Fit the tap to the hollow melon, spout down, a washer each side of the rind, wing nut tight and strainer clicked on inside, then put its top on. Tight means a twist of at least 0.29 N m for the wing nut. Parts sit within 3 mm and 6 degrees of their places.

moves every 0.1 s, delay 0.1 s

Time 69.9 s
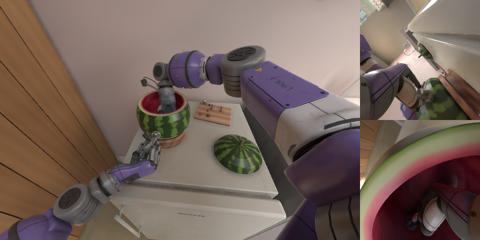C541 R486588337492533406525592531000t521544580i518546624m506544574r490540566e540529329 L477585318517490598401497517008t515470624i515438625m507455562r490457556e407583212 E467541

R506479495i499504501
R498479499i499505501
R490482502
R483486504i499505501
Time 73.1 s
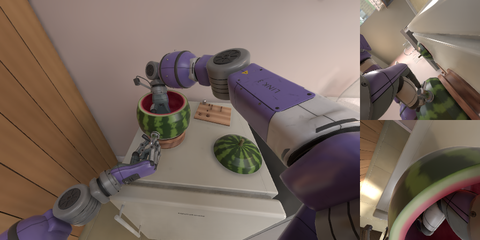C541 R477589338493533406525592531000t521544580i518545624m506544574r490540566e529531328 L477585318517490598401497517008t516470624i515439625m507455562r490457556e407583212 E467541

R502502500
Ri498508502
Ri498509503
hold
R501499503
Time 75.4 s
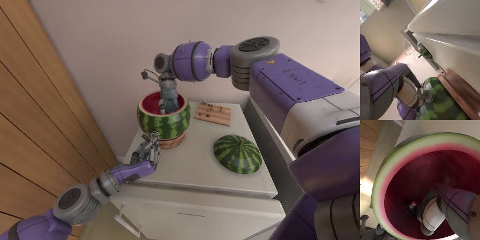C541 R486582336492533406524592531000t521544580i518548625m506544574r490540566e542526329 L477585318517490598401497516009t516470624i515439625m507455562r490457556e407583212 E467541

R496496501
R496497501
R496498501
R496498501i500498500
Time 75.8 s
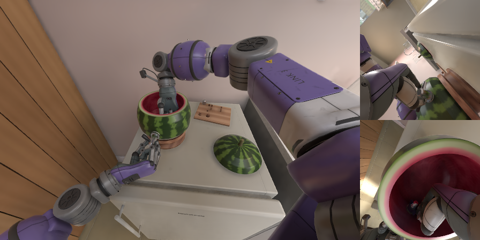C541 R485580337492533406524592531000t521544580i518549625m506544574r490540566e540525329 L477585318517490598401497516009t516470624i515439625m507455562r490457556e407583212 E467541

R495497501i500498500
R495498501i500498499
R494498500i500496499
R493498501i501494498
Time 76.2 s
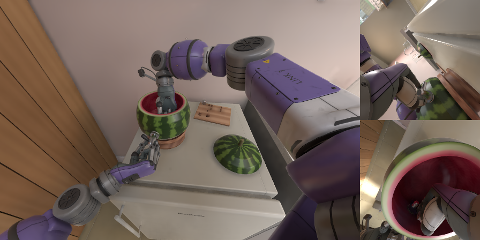C541 R483580337493533406525592531000t521544580i517552626m506544574r490540566e538525329 L477585318516490598401497516009t516471624i516440625m507455562r490457556e407583211 E467541

R500500500i501494498 L500500500
Ri501493498
Ri501494498 Lt497485496i502512496
hold
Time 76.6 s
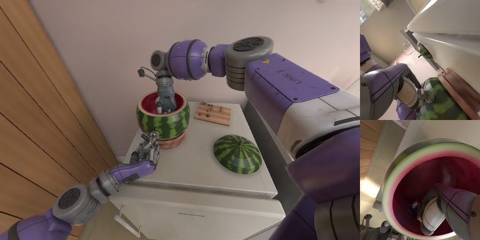C541 R483580337492533406524592531000t521544580i517550625m506544574r490540566e539525329 L477585318517490598401497516009t516472624i516440625m507455562r490457556e407583211 E467541

R500499499i501495498
Ri501495498
Ri501494498
R498499500i501493498 L500500500502500503500
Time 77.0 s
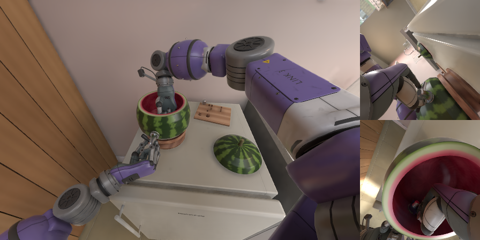C541 R483580337492533406524592531000t521544580i517549625m506544574r490540566e539525329 L477585318517490598401497516009t515471624i516440625m507455562r490457556e407583211 E467541

R497499500i501494498 L500500500504500506500
R496499500 L501501500506501509500
R495499500 L502501499507501511500
R494499500500499500500 L502502499508502512500
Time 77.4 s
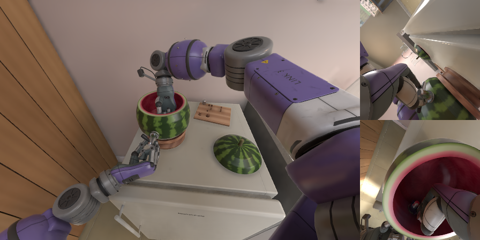C541 R483580337493533406525592531000t521544580i517549625m506544574r490540566e538526329 L477585318519484597402485516009t517472624i516440625m507455562r490457556e406582212 E467541

R494499500 L502502500508502512500
L502502500509502512500
Ri501493498 L503502500508502512500
L503503500508502512500t492485496
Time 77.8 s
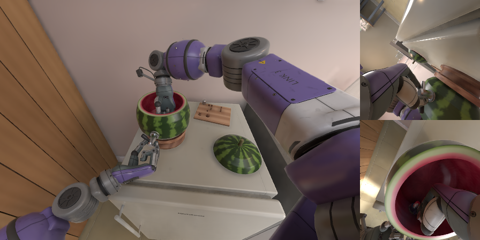C541 R482580337494533406525592531000t521544580i517549625m506544574r490540566e537526329 L477585318523477595406470515009t520472624i516440625m507455562r490457556e405581213 E467541

Ri501492497 L502503499507502511500
L502503500507503511500
L501504500506504511500t495484496i502513496
L501504500506504511500
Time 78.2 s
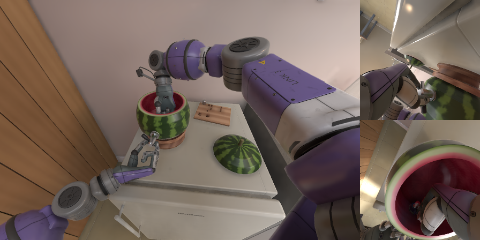C541 R482579337494533406525592531000t521544580i517550625m506544574r490540566e537526329 L477585318530471591413453514010t524472624i516440625m507455562r490457556e404579214 E467541

Ri502491497 L500504501506503511500
Ri502490496 L500505501506503511500
L500505502505503511500
L500505502506503511500
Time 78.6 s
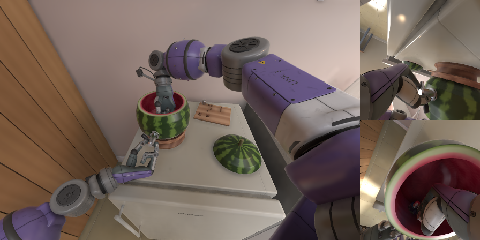C541 R482580337494534406525592531000t521544580i517548624m506544574r490540566e536526329 L477585318537467587420441512009t528472624i516441625m507455562r490457556e402577215 E467541

L500505502506503511500
L500505502504503510500
L500504502503503509500
hold
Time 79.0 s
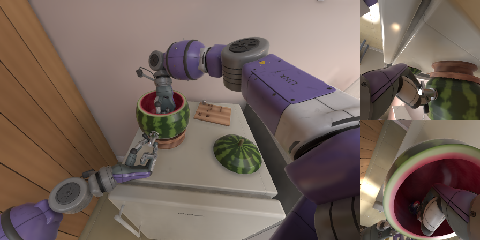C541 R482580337494534406525592531000t521544580i517547624m506544574r490540566e536526329 L477586318544467583428431510009t525473625i516441625m507455562r490457556e401574217 E467541

R496498499i501492497
L502502500500501501500
Ri501493497
hold
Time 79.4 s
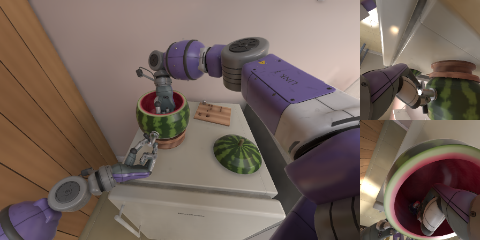C541 R482580337493533406525592531000t521544580i517548624m506544574r490540566e536526329 L477586318545467583430430510010t525473625i516441625m507455562r490457556e401574217 E467541

Ri501494498 L502502500500501501500
R496499499 L502502500501502504500
R495499500 L501502500503503507500
R494499500i501493497 L501501500505504510500
Ri501492497 L501501500505505511500
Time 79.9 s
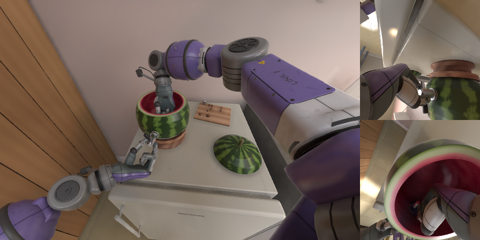C541 R482580337494533406525592531000t521544580i517549625m506544574r490540566e536526329 L477586318548467581433426509009t525473625i516441625m507455562r490457556e400573217 E467541

L502501500506505512500
R495500500 L502501501506505513500
L502501501505505513500
R495500499i502491496 L501501501504505512500
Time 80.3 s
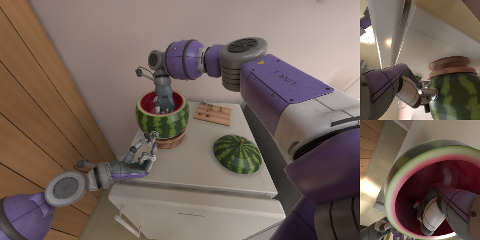C541 R481579338494534406525592531000t521544580i517549625m506544574r490540566e535526329 L477586318558469575448415506008t529471624i516441625m507455562r490457556e398567220 E467541

Ri502490496 L502501501504505511500
L502501501504505511500
Ri502490496 L502501501504505510500
L502501501503504509500
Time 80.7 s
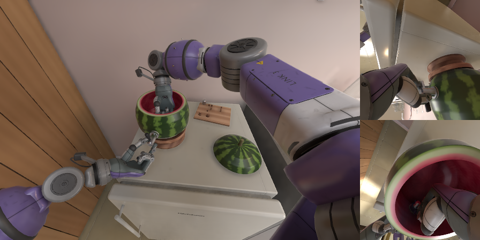C541 R481580338494534406525592531000t521544580i517548625m506544574r490540566e535526329 L477586318566474571460409503007t531470624i516441625m507455562r490457556e397563222 E467541

L503502501501503506500
Ri501489496
hold
hold
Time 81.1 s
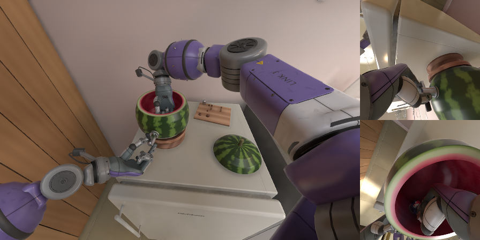C541 R481580338493534406525592531000t521544580i517548625m506544574r490540566e535526329 L477586318568476569464407502007t531470623i516441625m507455562r490457556e396562223 E467541

Ri502490496 L503501501
hold
hold
hold
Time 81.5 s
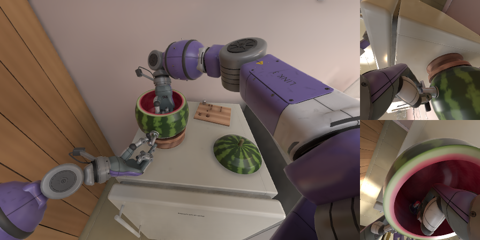C541 R481580338493534406525592531000t521544580i517548624m506544574r490540566e535526328 L477586318569476569465406503007t530470624i516440625m507455562r490457556e396562223 E467541

hold
hold
Ri501491497
hold
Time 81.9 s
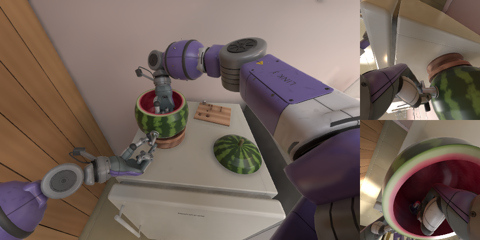C541 R481580338493534406525592531000t521544580i517547624m506544574r490540566e535526328 L477586318569476569465406503007t529470624i516440625m507455562r490457556e396562223 E467541

hold
Ri501492497
Ri501493497
hold
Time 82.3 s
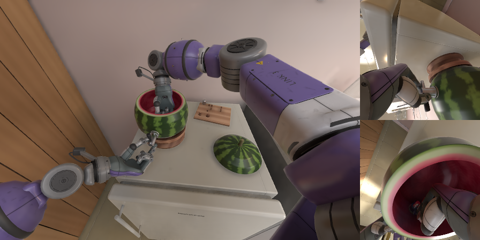C541 R481580338493534406525592531000t521544580i517547624m506544574r490540566e535526328 L477586318569476569465406503007t529470624i516440625m507455562r490457556e396561223 E467541

hold
Ri501494498
Lt489487497
hold
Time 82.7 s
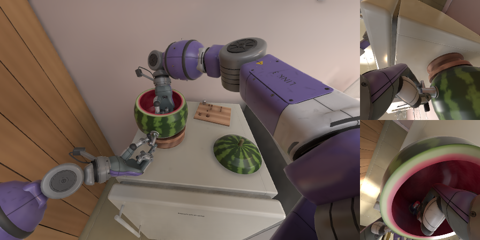C541 R481580338493534406525592531000t521544580i517547624m506544574r490540566e535526328 L477586318569476569465406503007t528470624i516440626m507455562r490457556e396561223 E467541

hold
L502501500499500498500
R497500498 L502501500498499495500
R498500498 L502501499497498492500
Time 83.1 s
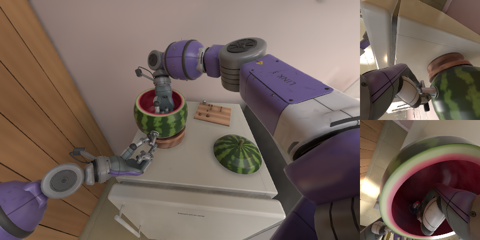C541 R481580338493534406525592531000t521544580i517547624m506544574r490540566e535526328 L477586318568475569463407503008t527470624i515440626m507455562r490457556e397563223 E467541

L501500499496497491500t492486496
R499500498i501495498 L501500499495497490500
L500500500495497489500
R498501498 L500501500495497489500
